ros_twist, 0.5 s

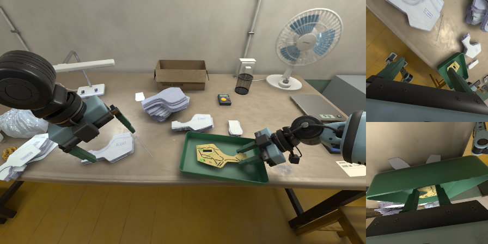R 534 -198 30, 5 69 -72, -100 7 0, 40. L 468 198 176, 19 -27 -95, 58 -75 32, 110. Camera 223 3 482, 73 2 -68, 3 -100 0

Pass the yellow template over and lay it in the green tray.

right_twist: {linear: {x: 0.000, y: 0.000, z: -0.015}, angular: {x: 0.00, y: 0.00, z: 0.00}}
right_gripper: {position: 0.037}
left_twist: {linear: {x: 0.000, y: 0.000, z: 0.000}, angular: {x: 0.00, y: 0.00, z: 0.00}}
left_gripper: {position: 0.110}
